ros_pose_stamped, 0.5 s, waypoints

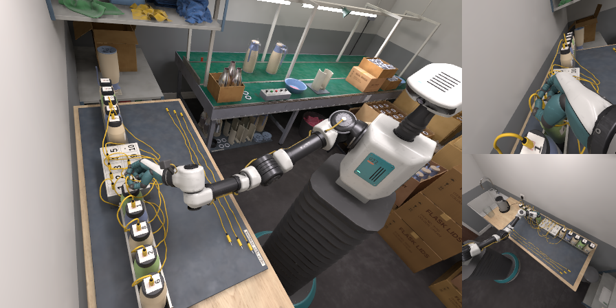R 695 -542 228, 78 -29 -55, -31 -95 7, 0, tips 19 38 105, 19 53 107, 7 45 62, -10 42 56, -22 42 51. Base. Camera 894 -71 870, -62 -39 -68, -67 71 21
pose: {position: {x: 0.6946, y: -0.5416, z: 0.2285}, orientation: {x: 0.872, y: -0.120, z: 0.463, w: 0.105}}
gripper: {position: 0.0000}
thumb: {thumb_x: 0.0185, thumb_y: 0.0376, thumb_z: 0.1047}
index: {index_x: 0.0191, index_y: 0.0528, index_z: 0.1070}
middle: {middle_x: 0.0065, middle_y: 0.0450, middle_z: 0.0624}
ring: {ring_x: -0.0096, ring_y: 0.0425, ring_z: 0.0561}
little: {little_x: -0.0219, little_y: 0.0419, little_z: 0.0510}
base: {forward: 0.0000, left: 0.0000, turn_left: 0.000}

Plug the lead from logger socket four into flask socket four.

pose: {position: {x: 0.6913, y: -0.5423, z: 0.2173}, orientation: {x: 0.875, y: -0.121, z: 0.458, w: 0.103}}
thumb: {thumb_x: 0.0198, thumb_y: 0.0515, thumb_z: 0.0979}
index: {index_x: 0.0221, index_y: 0.0388, index_z: 0.0990}
middle: {middle_x: 0.0066, middle_y: 0.0444, middle_z: 0.0628}
ring: {ring_x: -0.0097, ring_y: 0.0427, ring_z: 0.0560}
little: {little_x: -0.0216, little_y: 0.0421, little_z: 0.0512}
base: {forward: -0.0001, left: 0.0000, turn_left: 0.000}
